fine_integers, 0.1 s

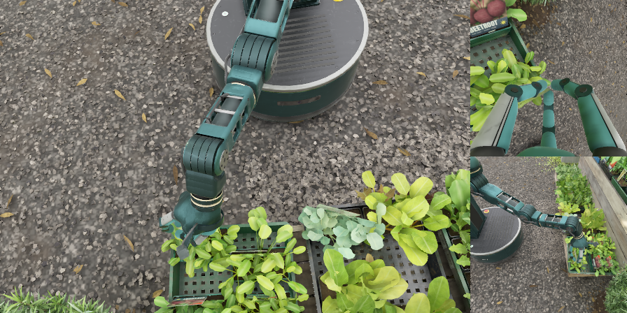R 669 -368 378, 1 -58 -82, -85 -43 30, 10, tips 0 -12 153, 12 7 152, -12 7 152. Camera 875 -201 1143, -42 -2 -91, 12 99 -8
66869,-36826,37788,22525,-12518,4122,967,0,-1200,15270,1188,686,15246,-1186,685,15247

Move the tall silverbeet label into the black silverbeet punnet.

66872,-36824,37793,22524,-12518,4122,153,0,-700,15270,788,486,15246,-786,485,15247
